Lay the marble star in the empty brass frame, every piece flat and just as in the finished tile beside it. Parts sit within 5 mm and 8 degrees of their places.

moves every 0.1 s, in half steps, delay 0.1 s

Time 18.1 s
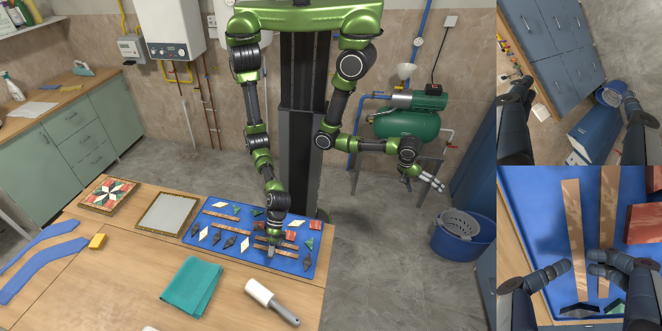C541 R506755410500600500534500594020t500481630i512518630m488518630e495691511 L672733462559571462461566564126t500575645i512426647m488426647e577696521

hold
hold
Rt500504500i500496500m500496500
Rt500505500i500495500m500495500
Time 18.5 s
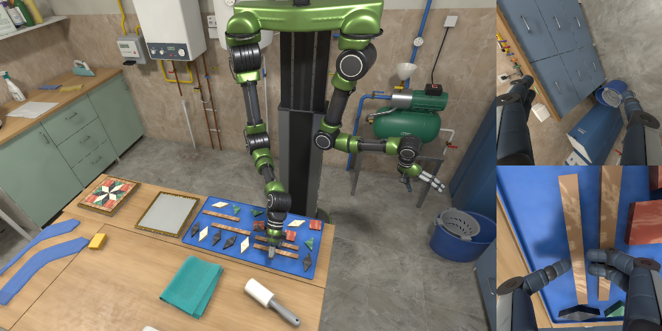C541 R506756411500600500534500594020t500481630i512518630m488518630e495691511 L672733462559571461461566564126t500575645i512426647m488426647e577696521

Rt500505500
Rt500505500i500495500m500495500
Rt500499500i500495500m500500501
Rt500503498i500498499m500498499
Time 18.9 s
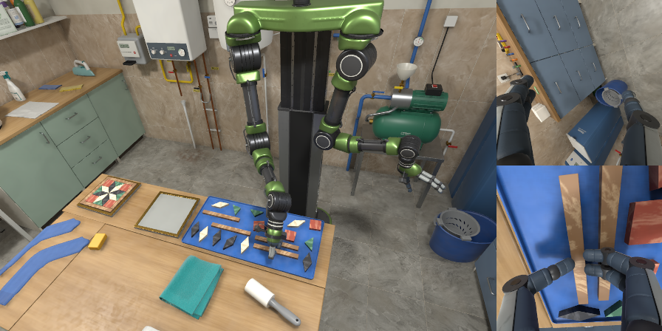C541 R506756410500600500534500594011t500486630i512513631m488513631e495691511 L672733462559571462461566564126t500575645i512426647m488426647e577696521

Rt500504497i500498498m500498498
R498496502t500505497i500498498m500497498
R498488502
R498476502t500504498i500497498
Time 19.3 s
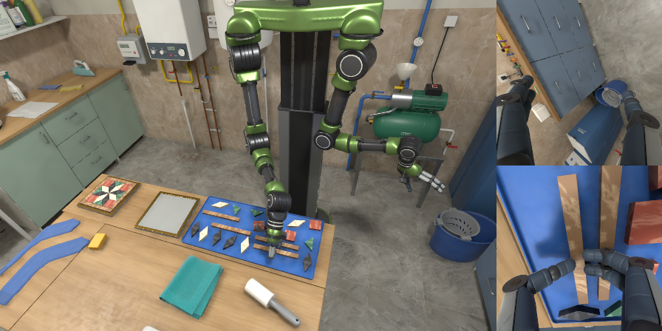C541 R506756411500600500534500594009t500487629i512513631m488513631e495691511 L672733462559571462461566564126t500575645i512426647m488426647e577696521

R498466502t500505498i500496498m500496498
R486466507498504500500
R471466514500508500500
R444468528500516500500t500506497i500495498m500495498
